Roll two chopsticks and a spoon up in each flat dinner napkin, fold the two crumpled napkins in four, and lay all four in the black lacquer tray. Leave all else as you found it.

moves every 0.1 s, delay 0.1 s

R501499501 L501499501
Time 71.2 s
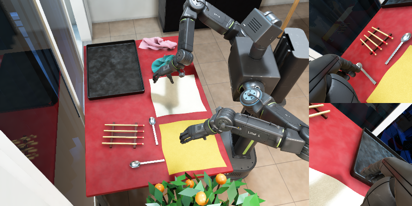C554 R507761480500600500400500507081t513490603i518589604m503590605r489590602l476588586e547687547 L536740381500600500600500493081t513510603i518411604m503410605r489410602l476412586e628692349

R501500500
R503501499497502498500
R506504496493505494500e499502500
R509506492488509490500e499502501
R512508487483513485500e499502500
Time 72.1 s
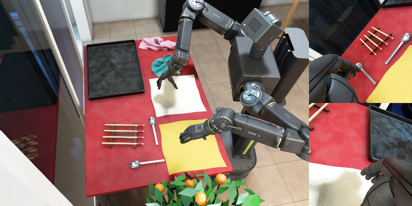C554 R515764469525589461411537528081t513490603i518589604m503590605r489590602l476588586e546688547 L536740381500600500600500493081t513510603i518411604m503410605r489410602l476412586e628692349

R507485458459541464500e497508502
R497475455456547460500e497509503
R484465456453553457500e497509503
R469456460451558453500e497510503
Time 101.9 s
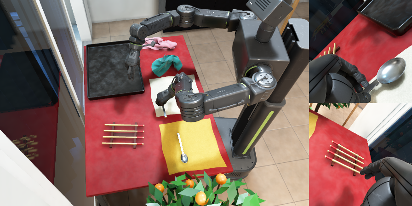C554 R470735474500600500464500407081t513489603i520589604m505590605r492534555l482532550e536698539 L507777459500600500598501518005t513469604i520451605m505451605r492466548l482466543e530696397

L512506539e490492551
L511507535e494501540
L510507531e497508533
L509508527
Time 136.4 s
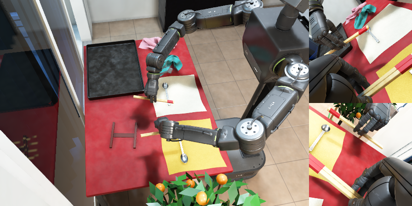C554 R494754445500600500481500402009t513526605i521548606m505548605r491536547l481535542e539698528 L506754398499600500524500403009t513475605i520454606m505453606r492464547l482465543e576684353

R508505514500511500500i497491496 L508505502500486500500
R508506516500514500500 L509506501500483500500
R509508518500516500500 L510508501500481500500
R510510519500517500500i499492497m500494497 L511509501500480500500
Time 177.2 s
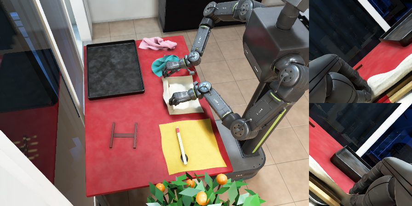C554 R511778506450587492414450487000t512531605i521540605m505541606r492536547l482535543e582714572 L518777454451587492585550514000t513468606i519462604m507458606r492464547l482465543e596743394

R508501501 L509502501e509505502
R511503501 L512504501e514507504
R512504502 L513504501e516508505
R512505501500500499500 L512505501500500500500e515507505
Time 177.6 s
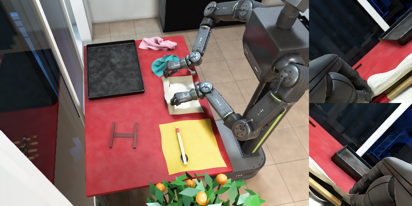C554 R513779506450586492415450487000t512531605i521540605m505541606r492536547l482535543e583715572 L522778455451587492586550514000t513468606i519462604m507458606r492464547l482465543e600744394

R511506501501500498500 L512507501500500499500e514506505
R509507501501500497500 L511508501500500497500e513505505
R507508501501500495500 L509509501501500495500e511504505
R505508500501500494500 L507508501501500494500e508503504
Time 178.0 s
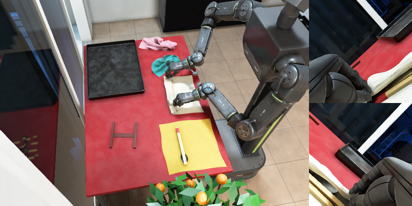C554 R517781507453588493413453487000t512531605i521540605m505541606r492536547l482535543e584715573 L525781455453588492587547514000t513468606i519462604m507458606r492464547l482465543e604746396

R503506499501500494500 L505507500501500494500
R502503499
hold
hold
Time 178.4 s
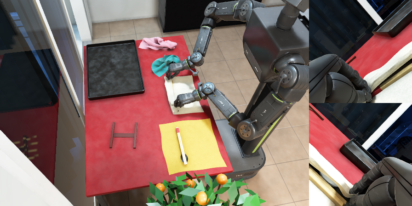C554 R517783507458591493410458486000t512531605i521540605m505541606r492536547l482535543e583714573 L526783456458590493589543514000t513468606i519463604m507458606r492464547l482465543e605747397

hold
Rt501514495i498495498m500495497r500500501l500500501 Lt500488496i500502500m498506497
Rt501505498i500504500m500504499r500499503l501499503 Lt500497498i501494502m499498499r500501502l501501502
Rt500495499i501512501m500513500r500498507l501498506 Lt499507499i501486501m499489499r500502506l501501505
Rt500491499i500512500m500515500r500499504l500499503 Lt499510499i501482502m499486499r500502507l500501506
Rt500489500i500514499m500512500l500500502 L501500500t499511500i500485501m499487500
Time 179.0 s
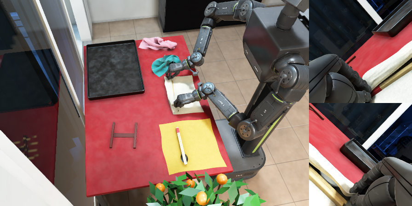C554 R517783507458591493410458486004t513530604i521546606m505548605r492534552l482533547e583714573 L526783456458591493589542514004t513470604i520455606m506452605r492466551l483467546e605747397

Rt500494500i499509500r500500502l500500501 Lt500506500i499492499m500494500r500500503l500501502
Ri499505500 Ll500500501
Rl500500501 Ll500500501
Rr500500502l500500501
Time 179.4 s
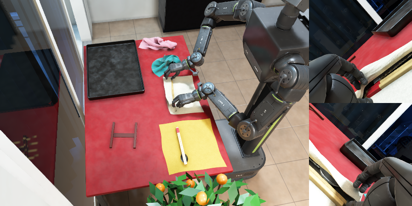C554 R517783507458591493410458486022t513522604i520557605m505557605r492534554l482533548e583714573 L526783456458591493589543514022t513478604i519444605m505443605r492466555l482467550e605747397

Rl500500501
hold
Rl500500501
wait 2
R502495500500500499500t500494500i500506500m500506500 L501495499501500499500t500506500i500494500m500494500
R503490500501500498500t500488500i500512500m500511500 L502490499501500498500t500512500i500488500m500488500
R506484500501500495500m500510500l501500500 L505485500501500495500e504502501
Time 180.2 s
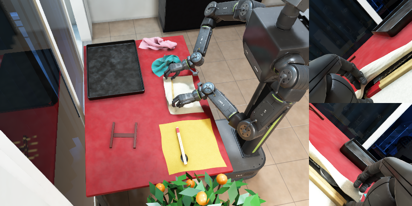C554 R518782507459591493410458486028t513519604i520560605m506560605r492534556l482533550e583713573 L526782456459591493590542514028t513481605i519440605m505440605r492466555l482467550e605747396

R509482500501500493500 L509483500501500493500m500494500e510504506
R514483500502500491500 L514483500501500491500e517506509
R518485499502500490500 L517485499501500491500i500499501e521506511
R521490499502500491500 L518489498501500491500e523506512
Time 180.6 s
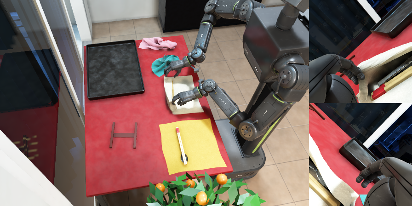C554 R521777507466594495407466486046t513510604i520568605m506568605r492534556l482533550e583709576 L530777456467594494593534514046t512490604i520432605m505431605r492466555l482467550e610748399

R520493498501500492500 L518493498502500492500e523506512
R518496498501500493500 L516496498501500493500e520505511
R515497498501500494500 L514497498501500495500e517504510
R512498498501499495500 L511498499501500496500e513503509
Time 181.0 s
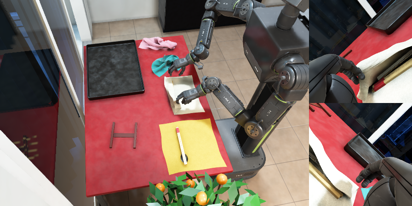C554 R528775507476597496404475485046t513510604i520568605m506568605r492534556l482533550e583706577 L536775456476597496596524515046t513490604i520431606m505431605r492466555l482467550e617750402

R509498499 L509499499e511502508
R506499499 L505499499500499498500e507501506
L503499499
hold
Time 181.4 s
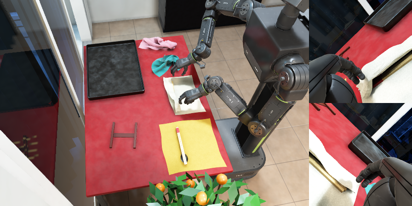C554 R530775507479598497404479485046t513510604i520568605m506568605r492534556l482533550e584706578 L538774455479598497597521515046t513490604i520431606m505431605r492466555l482467550e620751404

L501500499500500500500
hold
hold
hold
Le514502515
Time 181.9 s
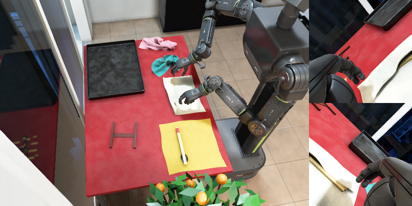C554 R530775507479598496404479485046t513510604i520568605m506568605r492534556l482533550e584706578 L538775455479598496597521515046t513490604i520431606m505431605r492466555l482467550e620751404

L501499500e527502530
Le537500544
Le538496549
Le533492548
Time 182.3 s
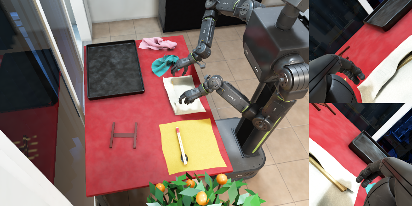C554 R531775507479598496404479485046t513510604i520568605m506568605r492534556l482533550e584706578 L538774456480598497597520515046t513490604i520431606m505431605r492466555l482467550e631751416

L501500498e522493534
Le511496518
hold
hold
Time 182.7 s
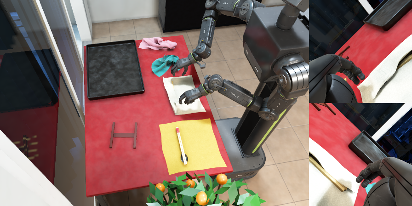C554 R530775507479598496404479485046t513510604i520568605m506568605r492534556l482533550e584706578 L539775455480598497597521515046t513490604i520431606m505431605r492466555l482467550e636749425

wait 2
R503500500500499499500 L503499499500502500500
R506500500501497498500 L505500499500504499500e498502487
R510500500501495496500 L508500498501507498500e497504480
R514501499501493495500 L511500498501508496500e497504476
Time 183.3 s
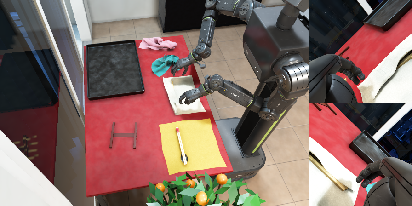C554 R531775507480598497404480483046t513510604i520568605m506568605r492534556l482533550e584705578 L539775455480598497597520513046t513490604i520431606m505431605r492466555l482467550e636750422

R517503499501492494500 L515502498501511495500e500503476
R519505500502490493500 L517503498500512494500
R519506501502490493500 L519505498500513493500
R518507501503490493500 L520506498500512493500
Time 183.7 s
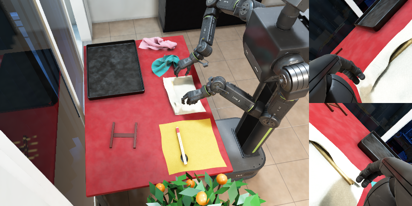C554 R537776507488599497405488473046t513510604i520568605m506568605r492534556l482533550e585702580 L544775455486599500599514500046t513490604i520431606m505431605r492466555l482467550e636750414

R516508501503491493500 L522509498500509492500
R514509500502492493500 L522511498500506492500
R511511499502494494500 L520513498500503492500
R509513500502495496500 L516514499500501493500
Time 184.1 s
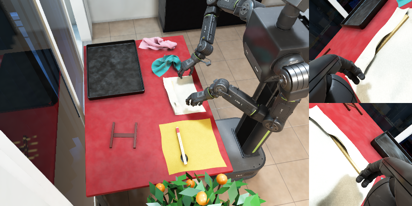C554 R543779507496600499407496462046t513510604i520568605m506568605r492534556l482533550e585701581 L552779454495600500599505490046t513490604i520431606m505431605r492466555l482467550e639750410

R506514499 L510515499
R504513500 L506515499
R502510499500500499500 L503512499
R501508499 L501509499
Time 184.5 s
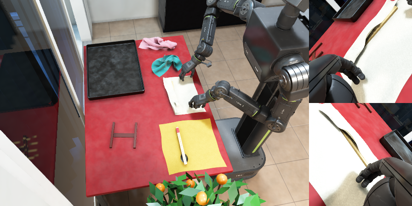C554 R544784507499600500409499459046t513510604i520568605m506568605r492534556l482533550e585703580 L555784454500600500599500489046t513490604i520431606m505431605r492466555l482467550e641750410

hold
hold
R501500500
hold
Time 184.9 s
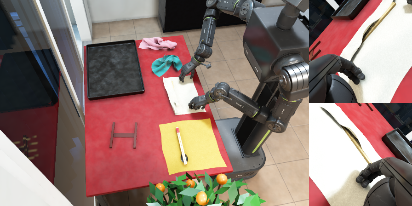C554 R544786507500600500409500459046t513510604i520568605m506568605r492534556l482533550e585703579 L555786454500600500599500489046t513490604i520431606m505431605r492466555l482467550e641750410

hold
Rt500506500i500495500m500495500 Lt500495500i500505500m500505500
hold
Ri500495500 Lt500495500i500505499m500505500
Rt500504500i500495500m500495500 Lt500496500i500506500m500505500
Rt500504500i500495500 Lt500496500i500505500m500505500
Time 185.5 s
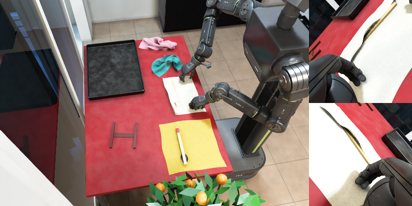C554 R545786507500600500409500460036t513515604i520563605m506564605r492534556l482533550e585703579 L555786454500600500599500489036t513485604i519437605m505437605r492466555l482467550e641750410

Rt500504500i500496500m500495500 L501500499t500496500i500505500m500505500
Rt500504500i500496500m500495500 Lt500496500i500506500m500505500
Rt500505500i500496500 Lt500496500i500506500m500505500
Rt500505500i500496500m500495500 Lt500496500i500505500m500505500
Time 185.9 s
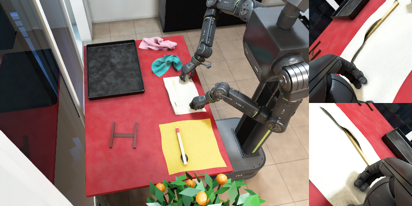C554 R545786507500600500409500460027t513518605i520558605m506558605r492534556l482533550e585703579 L555786454500600500599500489025t513481605i520444606m505443605r492466555l482467550e641750410

Rt500505500i500495500m500495500 Lt500495500i500506500m500505500
Rt500505500i500495500m500495500 Lt500495500i500506500m500505500
Rt500505500i500495500m500495500 Lt500495500i500506500m500505500
Rt500505500i500495500m500495500 Lt500495500i500506500m500505500
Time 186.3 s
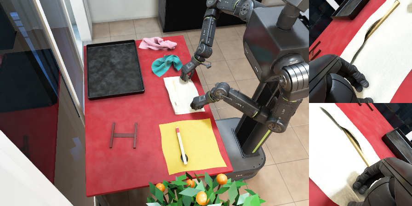C554 R545786507500600500409500460017t512523605i520552605m506552605r492534556l482533550e585703579 L555786454500600500599500489013t513476605i520451606m505449605r492466555l482467550e641750410

Rt500505500i500495500m500495500 Lt500495500i500507500m500505500
Rt500506500i500495500m500495500 Lt500494500i500507499m500505500
Rt500506500i500495500m500495500 Lt500494500i500507498m500505500
Rt500506500i500494500m500495500 Lt500494500m500505500
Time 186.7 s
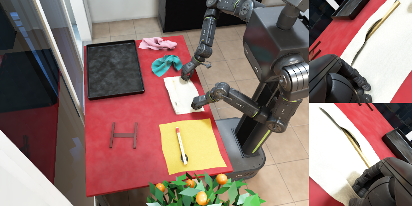C554 R545786507500600500409500460005t512529605i520546606m506546605r492534556l482533550e585703579 L555786454500600500599500490001t513470605i520458606m505455605r492466555l482467550e641750410

Rt500506500i500494499m500495500 Lt500494500i500503499m500506500
Rt500507500i500494499m500494500 Lt500493500
Rt500507499i499496499m499497499 Lt500492499
Rt501511497i498494498m499494498r500500499 Lt500491497i498503499m499504498
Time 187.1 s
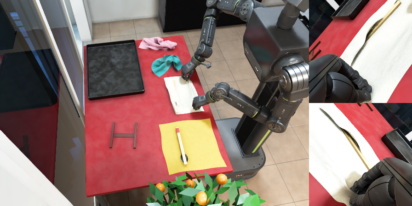C554 R544785507500600500409500460000t512530606i521542606m506543607r492534556l482533550e585703579 L555786454500600500599500489000t513467606i521460605m506460606r492466555l482467550e641750410

Rt501517494i497492497m499492496r500500497l500500498 Lt501485496i497506498m499506497r500500498l500500498
Rt502518494m499491496 Lt501483494i497507497m499507496l501500498
Rl500500498 Lr500500497
Rr500500498l501500498 Ll501500498
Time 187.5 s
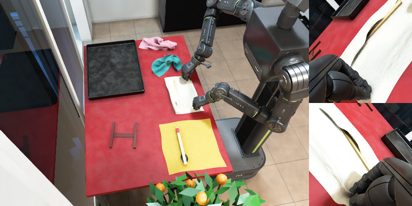C554 R545785507500600500409500460000t512530606i521541605m506543607r492534553l482533548e585703579 L555786454500600500599500489000t514464606i521460605m506462605r492466554l482467549e641750410

Rr500500498 Lr500500498
Rr500500498l500500498 Lr500500498l500500498
Rr500500498l500500498 Lr500500498l500500498
Rr500500498 Lr500500498
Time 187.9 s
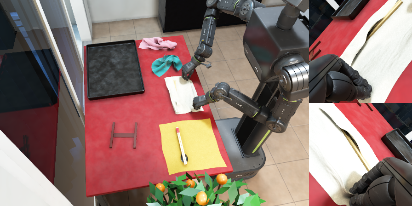C554 R545785507500600500409500460000t512530606i521541605m506542607r492534550l482533545e585703579 L555786454500600500599500489000t514463605i521459605m506462605r492467550l482467546e641750410

Rr500500498l500500498 Lr500500498l500500498
Rr500500498 Lr500499498
Rr500501498l500501499 Ll500499498
Rl500501499
Lt500486495r499499499
Rr499501499l500501499 Ll500499499
hold
Lr500499499
Rr500501500 L500501500
hold
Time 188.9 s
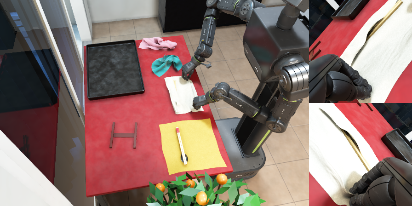C554 R545785507500600500409500460000t512530606i521541605m506542607r491536547l482535543e585703579 L555786454500600500599500489000t514463605i521459605m506462605r491465547l482465543e641750410

hold
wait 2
L500499499
L500497499
Rt502518494 L500496499
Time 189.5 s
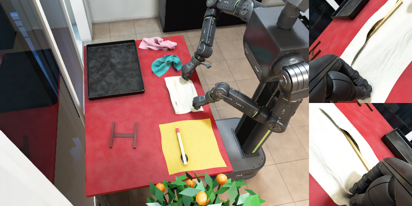C554 R545785507500600500409500460000t512530606i521541605m506542607r491536547l482535542e585703579 L555786454500600500599500489000t514463605i521459605m506462605r492464547l482465542e641750410

L500496499r500499500
hold
hold
Lt499500499i499499500m499496500r500501501l500500502
